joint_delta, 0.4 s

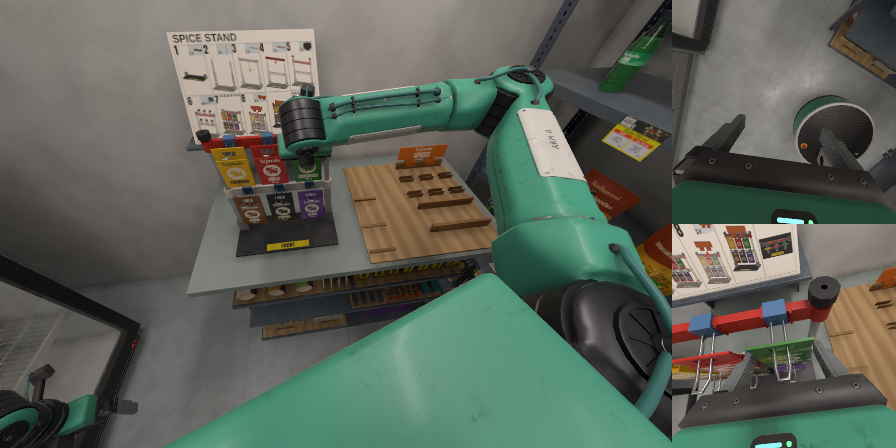R joints 103 41 -96 119 54 -91 95, 622 -186 1164, 68 -21 -71, -30 -95 0, 83. L joints 58 86 -99 124 63 -59 46, 343 439 823, 0 0 -100, 0 -100 0, 110. Torso joints 699. Base. Head -26 49. Camera 125 -32 1487, 59 -29 -75, -43 -90 0

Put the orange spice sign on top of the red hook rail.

R520510515567529458532497 L499499499500499501501500 T501 E501500
